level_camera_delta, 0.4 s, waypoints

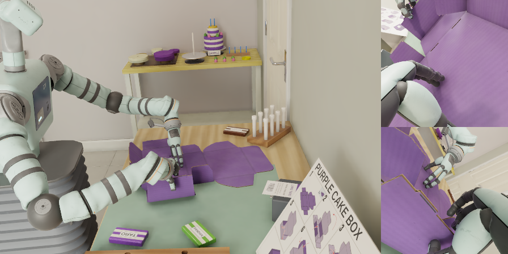R -96 665 1126, 31 90 30, 9 -34 93, 28, tips 15 12 90, 13 68 91, 5 37 62. L -111 721 1372, 2 100 -4, -25 5 97, 81, tips 14 6 102, 18 -89 104, 4 -90 106. Base. Camera 1533, -3 40 92, 100 8 0

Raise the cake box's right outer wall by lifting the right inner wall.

R499509486474484504502t498497499i499501500m500500500 L499514499505500503499t501499501i500500500m499496501 B500500500
